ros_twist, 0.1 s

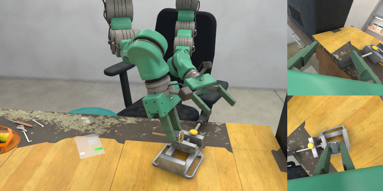R 635 -539 77, 33 12 -94, 31 -95 -1, 27. L 588 -265 53, 93 -18 -31, -19 -98 -1, 104. Base. Camera 1013 -986 496, -67 59 -45, 66 75 0

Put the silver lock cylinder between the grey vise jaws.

right_twist: {linear: {x: 0.036, y: 0.015, z: -0.048}, angular: {x: 0.00, y: 0.00, z: 0.00}}
right_gripper: {position: 0.000}
left_twist: {linear: {x: 0.000, y: 0.000, z: 0.000}, angular: {x: 0.00, y: 0.00, z: 0.00}}
left_gripper: {position: 0.104}
cmd_vel: {linear: {x: 0.000, y: 0.000}, angular: {z: 0.00}}
